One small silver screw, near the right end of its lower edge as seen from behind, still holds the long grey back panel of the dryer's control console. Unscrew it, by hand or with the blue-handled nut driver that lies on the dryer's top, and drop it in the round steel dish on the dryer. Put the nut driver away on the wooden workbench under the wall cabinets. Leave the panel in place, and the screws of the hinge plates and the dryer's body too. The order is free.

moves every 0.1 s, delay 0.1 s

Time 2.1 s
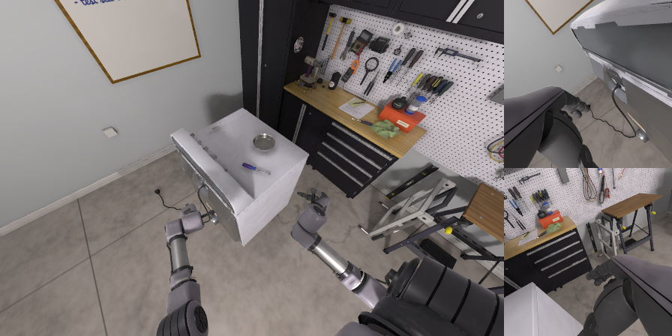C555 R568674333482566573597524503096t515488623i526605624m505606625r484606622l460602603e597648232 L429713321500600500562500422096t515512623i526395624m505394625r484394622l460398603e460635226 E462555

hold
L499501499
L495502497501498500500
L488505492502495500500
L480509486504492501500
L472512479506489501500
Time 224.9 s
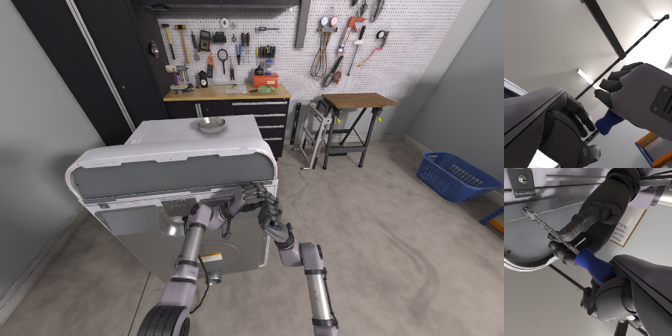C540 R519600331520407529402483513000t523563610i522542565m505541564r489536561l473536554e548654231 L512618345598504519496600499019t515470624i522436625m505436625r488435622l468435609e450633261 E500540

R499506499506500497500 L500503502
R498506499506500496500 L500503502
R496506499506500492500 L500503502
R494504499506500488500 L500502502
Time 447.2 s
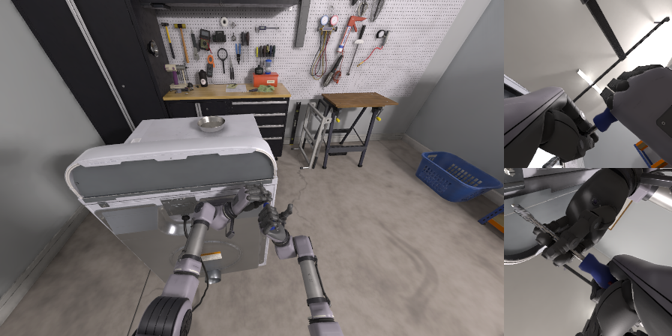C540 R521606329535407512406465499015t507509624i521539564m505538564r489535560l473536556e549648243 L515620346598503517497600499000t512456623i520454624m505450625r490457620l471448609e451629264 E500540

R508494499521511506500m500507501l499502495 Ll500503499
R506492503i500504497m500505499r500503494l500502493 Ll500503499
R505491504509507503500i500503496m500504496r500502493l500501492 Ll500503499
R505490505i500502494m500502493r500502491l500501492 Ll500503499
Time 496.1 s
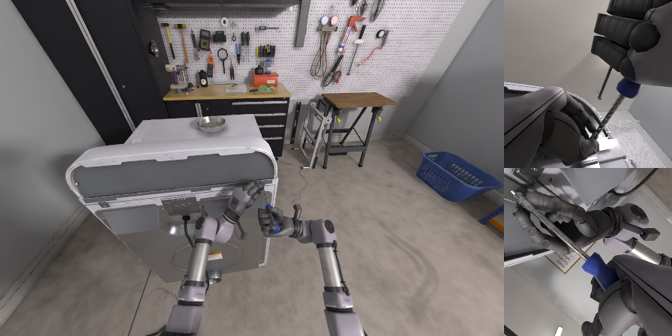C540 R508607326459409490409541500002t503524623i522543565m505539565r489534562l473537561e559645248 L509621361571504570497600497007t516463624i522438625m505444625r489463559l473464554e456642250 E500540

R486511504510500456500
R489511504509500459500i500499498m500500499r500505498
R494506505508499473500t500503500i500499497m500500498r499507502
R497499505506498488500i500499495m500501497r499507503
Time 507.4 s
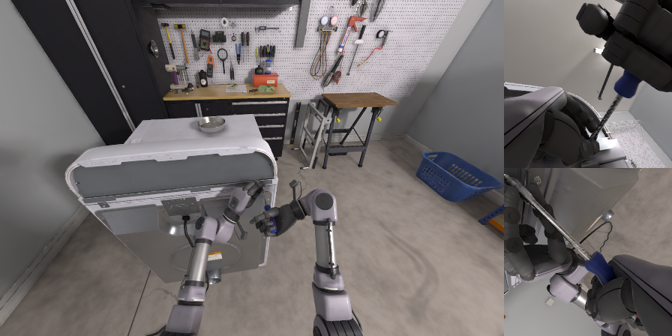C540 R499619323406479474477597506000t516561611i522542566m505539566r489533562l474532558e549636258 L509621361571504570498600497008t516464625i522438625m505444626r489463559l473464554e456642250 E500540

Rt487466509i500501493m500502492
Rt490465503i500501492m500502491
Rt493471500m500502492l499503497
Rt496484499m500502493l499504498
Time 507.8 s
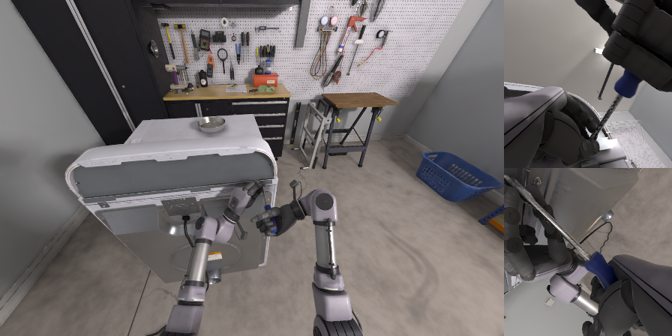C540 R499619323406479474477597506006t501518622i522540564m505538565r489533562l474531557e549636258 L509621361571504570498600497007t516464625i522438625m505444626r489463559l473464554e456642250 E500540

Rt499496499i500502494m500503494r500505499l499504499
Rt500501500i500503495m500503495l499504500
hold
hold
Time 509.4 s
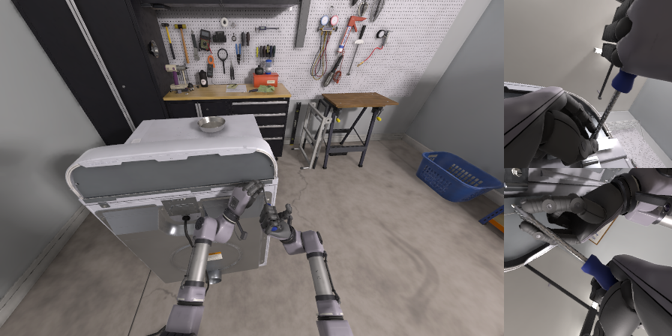C540 R519605330518402511402481496015t499510621i521540566m505541566r489536562l474533556e554648244 L508621361571504570497600497006t515462624i522438625m505443625r489463559l473464554e456642250 E500540

R509498495521514519500i500504497m500500497r500503495l499504499
R506493496519513507500i500505499m500501497l499504500 Lm500501500
Ri501506500m500503496r500502492l499504500
R508490501m500503494r500500490l499503497
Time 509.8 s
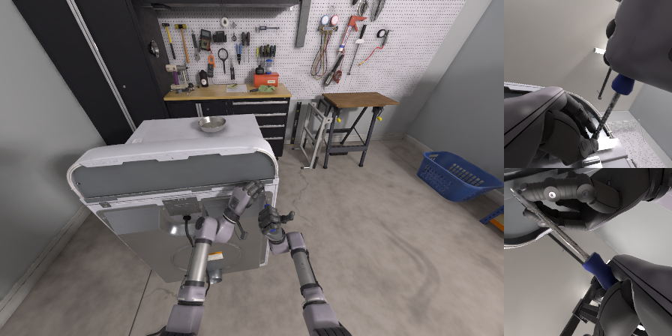C540 R522607327542409497409458497015t499510621i522541566m505539567r489536565l474533560e547641252 L508621361571504570497600497005t515462624i522438625m505445625r489463559l473464554e456642250 E500540

Ri500503496m500502492l500502495
Rt500501502i500501494m500501491r500503493l500501493
Rt504517502i500500492m500501490r500504496l500500492
Rt507530501i500500492m500501490r500505500
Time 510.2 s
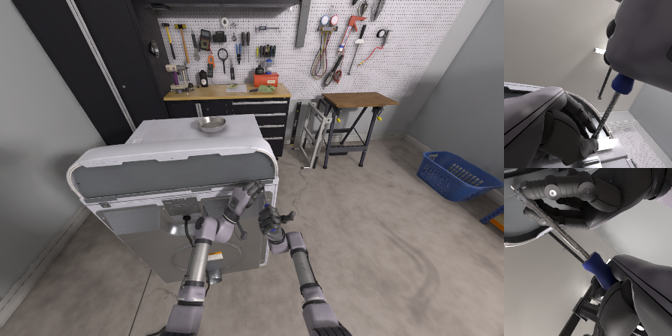C540 R522607327543410497410457497014t499511622i522541567m505539567r489533558l474533560e547641252 L508621361571504570497600497005t515462624i522438625m505445625r489463559l473464554e456642250 E500540

Rt509536496i500500491m500501490r499507503
Rt511538487m500501490r499507503
Rt512537480m500501491r499507503
Rt512533476i500502493r499507503
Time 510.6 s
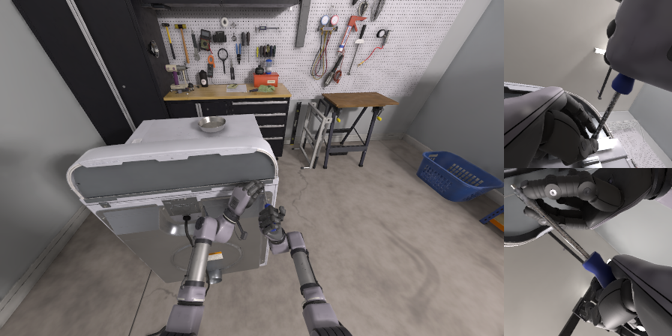C540 R522607327543410497410457497000t510551617i521539565m505538566r489533560l474532559e547641252 L508621361571504570497600497005t515462624i522438625m505445625r489463559l473464554e456642250 E500540

Rt511529476i500502494r499507503
Ri500503495m500501491r499507503
Rt509524479i500503496r499507503
Rm500501491
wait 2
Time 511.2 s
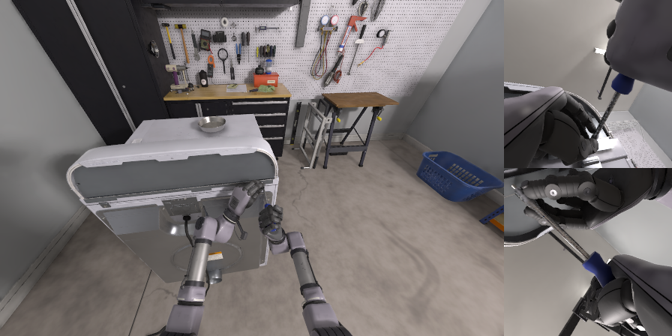C540 R522607327543410497410457498000t516562609i521540566m505539567r489534562l474533559e547641252 L508621361571504570497600497005t515462624i522438625m505445625r489463559l473464554e456642250 E500540

R497488501512507481500
R487486499515507461500
R483489499516506451500
R481492499517505450500
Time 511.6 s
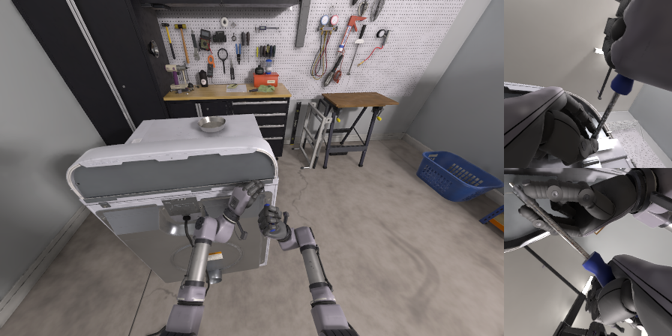C540 R517605326510401491401490496000t516562608i521540566m505539567r489534563l474533559e552642251 L508621361571504570497600497006t515462624i522438625m505444625r489463559l473464554e456642250 E500540

R480497499517503449500
R481502500517503448500t507522481i500503498m500503497r500501491
R483507501517503448500i500504497m500503495
R483510502517502447500
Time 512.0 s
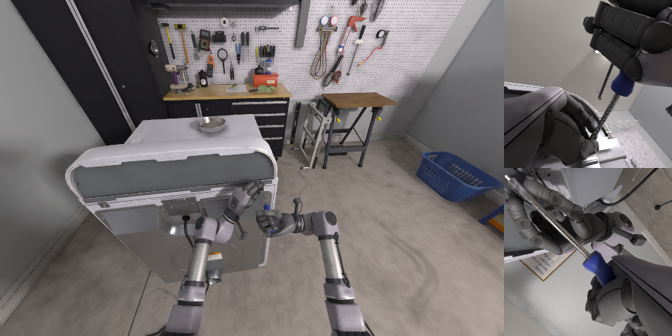C540 R505609324445419479418557497000t517562608i521540565m505538566r489535564l474532557e559642251 L508621361571504570497600497006t515463624i522438625m505444625r489463559l473464554e456642250 E500540

R487512503516500447500t507521481m500502493
R490513503515499450500m500502492
R493506504513498467500m500501491
hold
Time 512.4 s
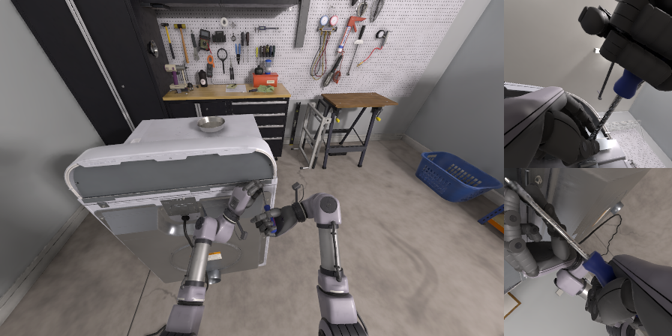C540 R500618323407474474472596506000t517563607i521540565m505538566r489534563l474532557e552638256 L509621361571503570498600497008t516464625i522438625m505444625r489463559l473464554e456642250 E500540

hold
R497494504507495498500
hold
hold
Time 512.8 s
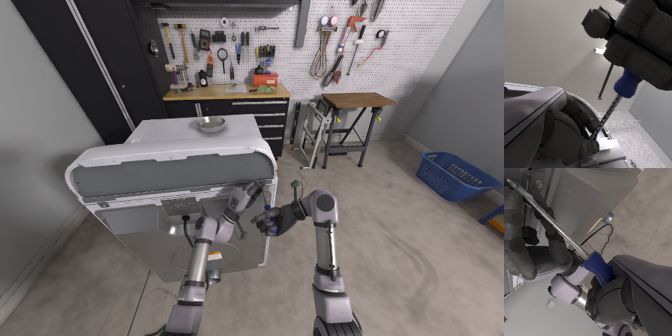C540 R500619323405480475478597508000t517563607i521540565m505538566r489534563l474531556e549637257 L509621361571504570498600497007t516463624i522438625m505444625r489463559l473464554e456642250 E500540

Rt499504501i500502498m500503497r500503496l499504499
Rt490472513i500503496m500503495r500503495l499505501
Rt489469513l499505501
Rt490468510i500502495m500502493r500502492l499505501
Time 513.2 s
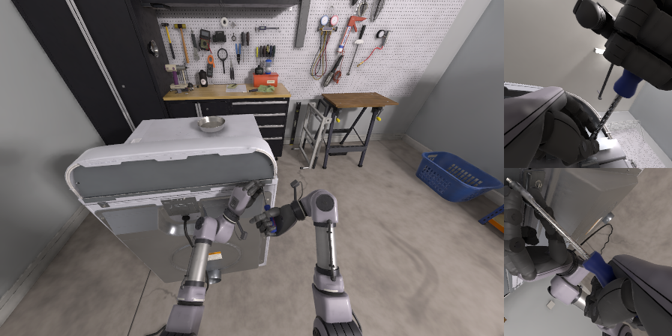C540 R500619323405480475478597507000t512549617i521540566m505538567r489534564l474532558e549637257 L509621361571504570498600497007t516463624i522438625m505444625r489463559l473464554e456642250 E500540

R497494504t492470504r500501491l499504499
Rt495477501i500502495m500502493r500501490
Rl499503496
Rl499502495
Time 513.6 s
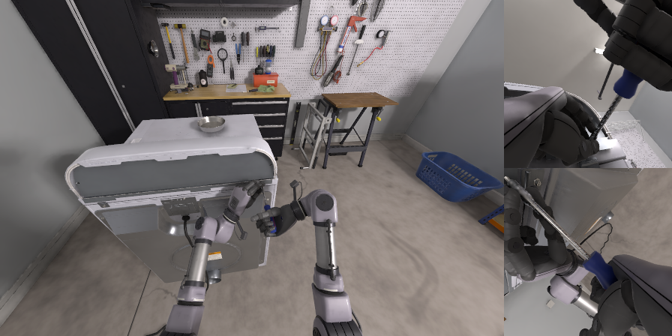C540 R499619323405480475478597507011t502513623i521539565m505538566r489532561l474533560e549637257 L509621361571504570498600497007t516463624i522438625m505444625r489463559l473464554e456642250 E500540

Ri500503496m500503495r500504497l500501493
hold
hold
hold
R498491508504505505500
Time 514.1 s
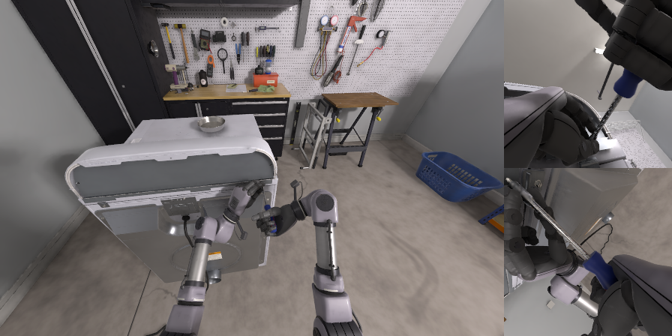C540 R500619323405480475478597507014t501510623i521539565m505537566r489531558l474532557e549637257 L509621361571504570498600497007t516463624i522438625m505444625r489463559l473464554e456642250 E500540

R499487511499514514500
R504481511494513531500
R511477509491506547500
R520478507492501556500
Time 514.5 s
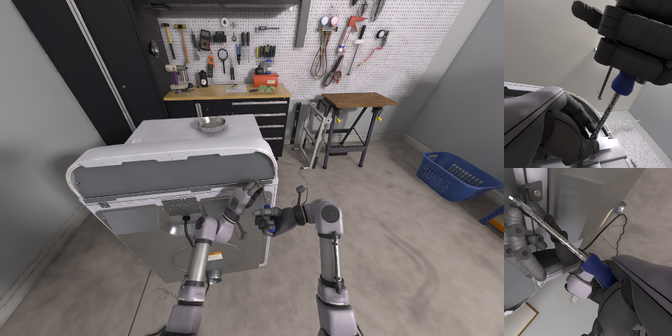C540 R500614326410458493457590506015t501509623i521540566m505538565r489532557l474532555e553643251 L509621361571504570497600497006t516463624i522438625m505444626r489463559l473464554e456642250 E500540

R525482506493500558500 Lm500502499
R528488505493500560500
R527492505493500559500i500502495m500503497r499506502l499505501
R527498504493500561500i500501493m500503495r499507503l499506502
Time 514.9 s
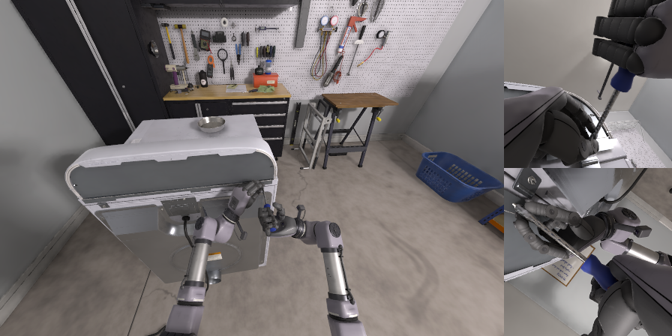C540 R511605328468405504405532498016t501509623i521541568m505539567r489533558l474533555e558648243 L508621361571504570497600497006t515463624i522438625m505444625r489463559l473464554e456642250 E500540

R526502502496501558500i500500491m500502493r499507503l499506502
R516500497510506539500i500501492m500502492r499506500l499504498
R508495493522512519500i500501491m500502492r500503496l500501494
R506492494520512507500r500501491l500500492
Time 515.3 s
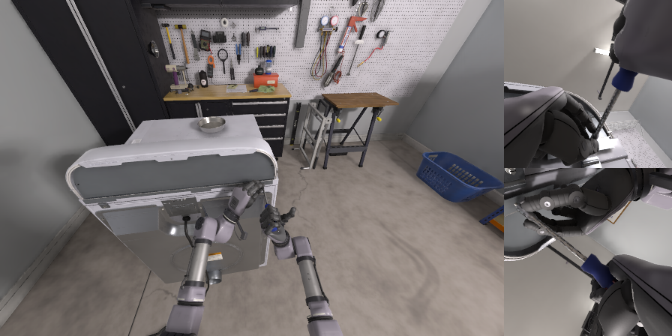C540 R522606328538408508407462499016t501509623i522541565m505539565r489538565l473537561e548646246 L508621361571504570497600497006t516462624i522438625m505445625r489463559l473464554e456642250 E500540

R506490498 Lm500499501
Ri500503500m500504500 Lm500498501
Ri501506501m500506501 Lm500497501
Ri501507502m500507502 Lm500499500
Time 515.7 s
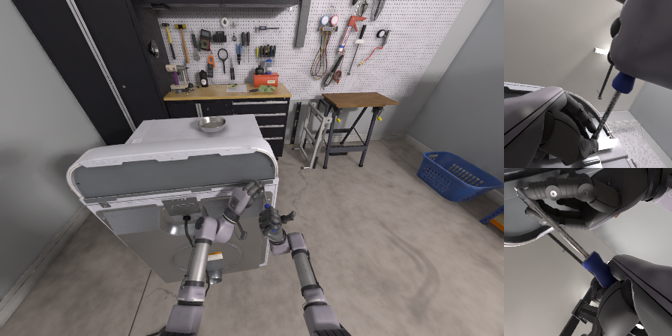C540 R523607327541409497409459499014t501510623i521539563m505538564r489535563l474535560e548642251 L508621361571504570497600497005t515462624i522438625m505444625r489463559l473464554e456642250 E500540

R505489501 Lm500501500
R504488503
R504488503i500503496m500504497
Lm500501499
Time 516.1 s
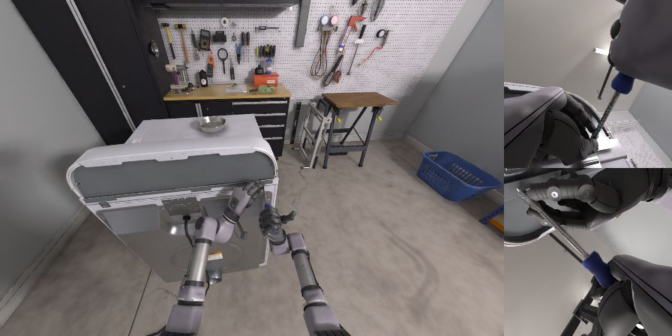C540 R523607327542409498409458500017t501509623i522542567m505540568r489535563l474535561e547642251 L508621361571504570497600497005t515462624i522438625m505444626r489463559l473464554e456642251 E500540

hold
Lm500502498
Ri500500496m500501496r500503495l500501493 Lm500503498
Rt503513501i500501494m500502493r500502493l500500492 Lm500504498
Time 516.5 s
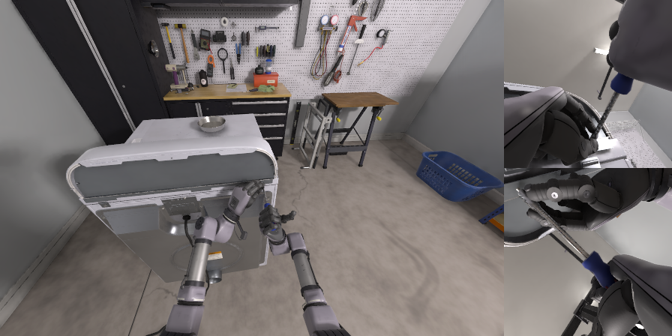C540 R523607327542409498409458500016t501509623i522541566m505539567r489535563l474535560e547642251 L508621361571504570497600497005t515462624i522438625m505443625r489463559l473464554e456642251 E500540

Rt507532499i500501492m500502492r500502492
Rt508536497m500502493r500501491 Lm500505499
Rt510538489
Rt512537481i500502495m500504496
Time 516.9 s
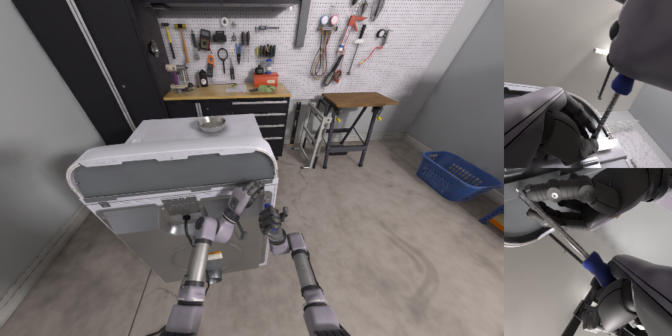C540 R523607327542409499409458499000t508542622i521540564m505537564r489533560l474533559e547642251 L508621361571504570497600497005t515462624i522438625m505444625r489463559l473464554e456642251 E500540

Rt511533477i500503496m500504497r500504497 Lm500500499
Rt509527477i500504497m500505498r500505499
Rt508524479i500504498r499506501
Rt507522480r499507502
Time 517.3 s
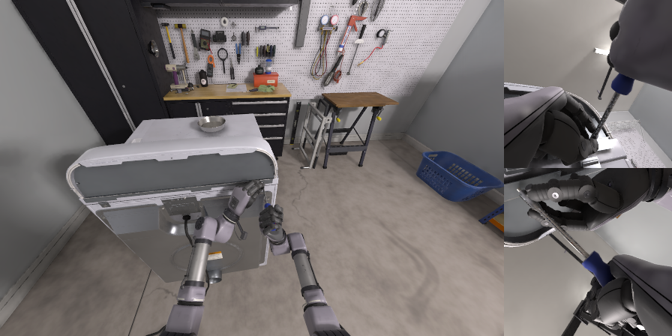C540 R523607327542409499409458500000t516562610i522540564m505538565r489533560l474534559e547642251 L508621361571504570497600497005t515462624i522438625m505443625r489463559l473464554e456642251 E500540

Rt507521481m500504496r499507502 Lm500502500
Lm500503500
hold
R502488503511506498500
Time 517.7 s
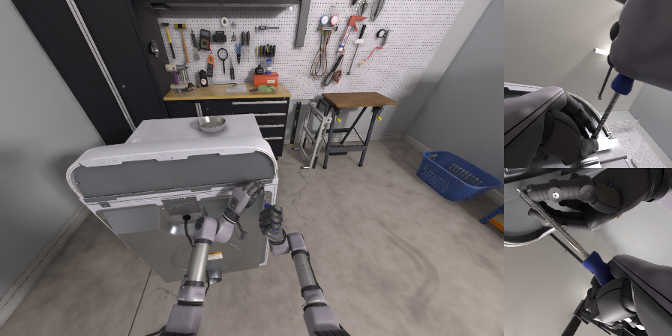C540 R523607327542409498409458500000t518563608i522541565m505539566r489535564l474534560e547642251 L508621361571504570497600497005t515462624i522438625m505444625r489463559l473464554e456642251 E500540

R494486502514505482500
R486484500517504464500 Lm500500499
R481487500518503454500 Lm500501499
R478491500518502451500
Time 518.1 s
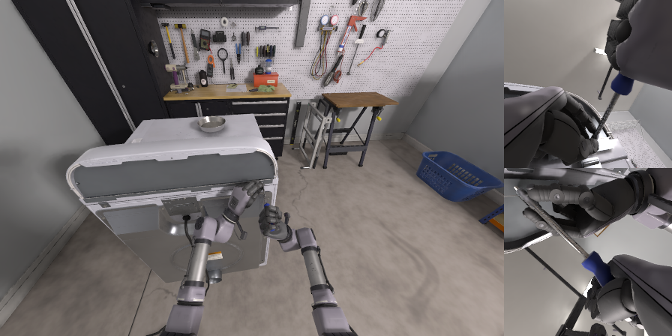C540 R517606326508401492400492498000t518563608i522541565m505539565r489536564l474534560e552643250 L508621361571504570497600497005t516462624i522438625m505444625r489463559l473464554e456642250 E500540

R477495500518501450500
R477500500518500450500
R479506501518499448500t506520481i500503498m500504498r500501492 Lm500502500
R480509502517498449500i500504497m500504497r500501491 Lm500501500
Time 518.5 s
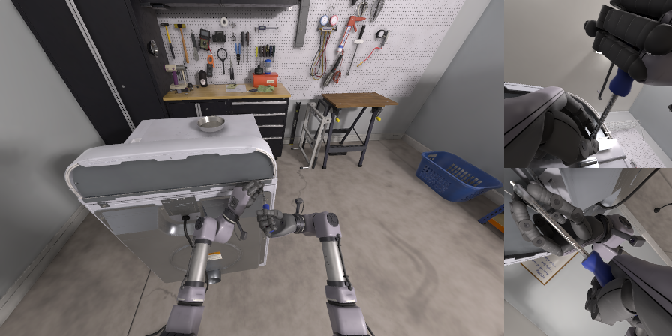C540 R506609324443420481419558499000t518563607i521540564m505538565r489536563l474535559e559643250 L509621361571504570498600497007t516463624i522438625m505443625r489463559l473464554e456642250 E500540

R483512503516497449500r500501491 Lm500502500
R486514504514496452500t507520481r500502491 Lm500502500
R490507505511495468500i500504498r500502492
Rr500503494 Lm500502501
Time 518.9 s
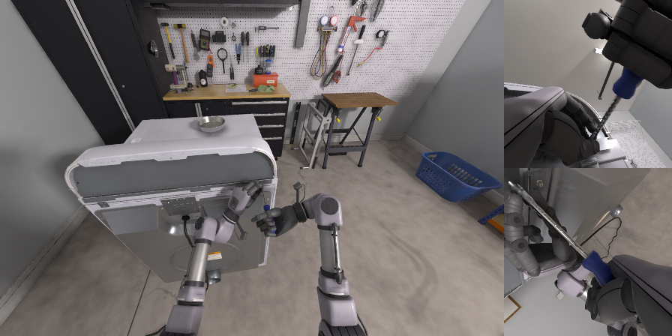C540 R500618323406476477473596508000t518564606i521540564m505538565r489534559l474535558e552638256 L509621361571503570498600497007t516464625i522438625m505444625r489463559l473464554e456642250 E500540

Lm500503500
hold
Rt500504501i500503499m500503499r500505499l499502495
R494496505t492472514i500504498m500505498r499506501l500502494
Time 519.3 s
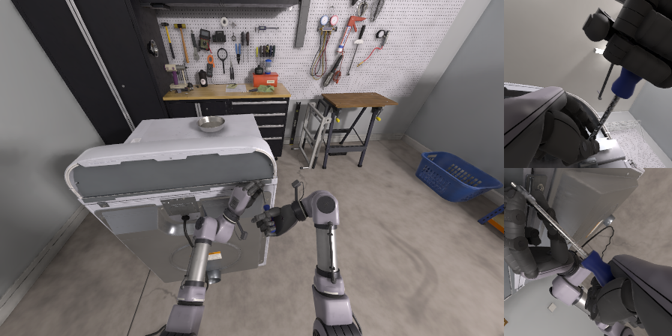C540 R500618323405481477478597510000t518564606i521540564m505538565r489534559l474535558e548637257 L509621361571503570498600497008t516464625i522438625m505443627r489463559l473464554e456642251 E500540

Rt491469514r499506501l500501492
Rt491467511
R495495505t493468505r500504498
Rt495476502r500504496
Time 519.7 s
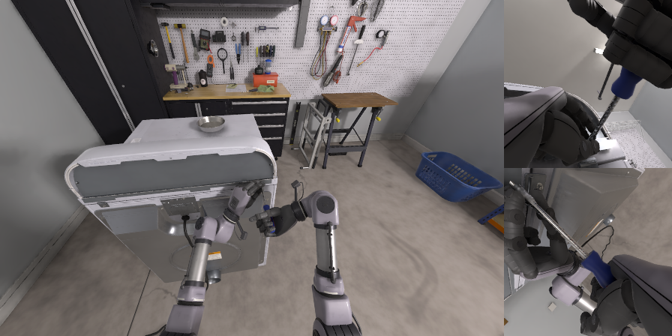C540 R500619323405481477478597510000t508529623i521540565m505538565r489535562l473535559e548637257 L509621361571503570498600497008t516464625i522438625m505443627r489463559l473464554e456642251 E500540

Rt497485500m500505499r500503495
Ri500504498r500503495
Ri500505499m500506500r500503495
hold
hold
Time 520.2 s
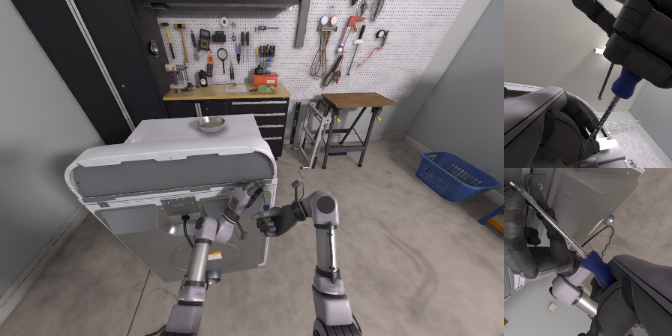C540 R500619323405481477478597510014t504509623i521539565m505538565r489534560l474535558e548637256 L509621361571503570498600497008t516464625i522438625m505443627r489463559l473464554e456642251 E500540

R495492509501502506500
R497488512497511515500
R503483512493510531500
R510479511490504547500
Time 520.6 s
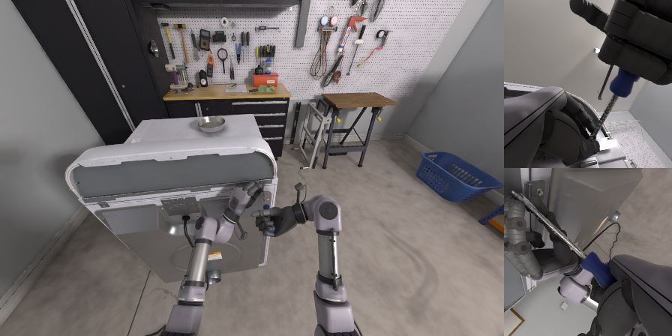C540 R499616325405471489470595510015t504509623i521540566m505538566r489534560l474534556e550641253 L509621361571504570498600497008t516464625i522438625m505443627r489463559l473464554e456642250 E500540

R519479509489499557500 Lm500501498
R524483508491497559500 Lm500500497
R526489508493497560500 Lm500500497
R525492507494498561500i500501494m500501495r500505498l500502500 Lm500501497
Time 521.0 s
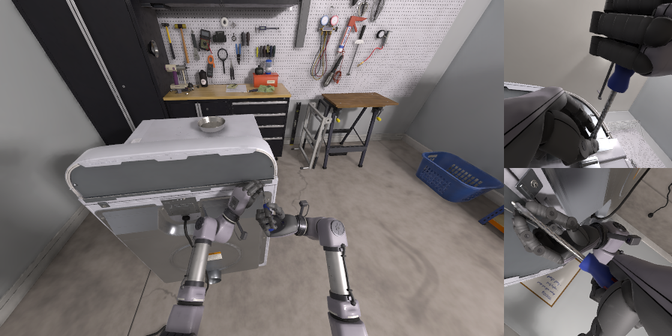C540 R507606327449414502414551500017t504509623i522541567m505540567r489535560l473535554e559648244 L509621361571504570497600497006t515462624i522438625m505444625r489463559l473464554e456642250 E500540

R525497506495499560500i500500491m500499491r500505500l499504501 Lm500503499
R526501505497500557500m500500491r500506500l499505502 Lm500504500
R517500502508505538500i500500491m500501490l499505500
R508497498518511518500i500501491r500503495l499503498
